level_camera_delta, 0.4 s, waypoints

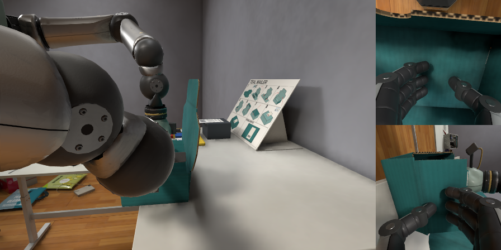R -73 166 400, -9 41 91, -5 -91 40, 13, tips 0 -12 140, 23 19 145, 0 18 145, -23 18 145. L -87 249 550, 1 100 0, -11 0 99, 30, tips 0 25 145, 23 -22 147, 0 -23 147, -23 -23 147. Base. Camera 269, 0 22 98, 100 1 0

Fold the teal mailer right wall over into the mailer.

R499520512444501495519t500488505i500503502m500504502r500505502 L500508501500500500503t500501501i500496501m500499500r500501500 B500500500
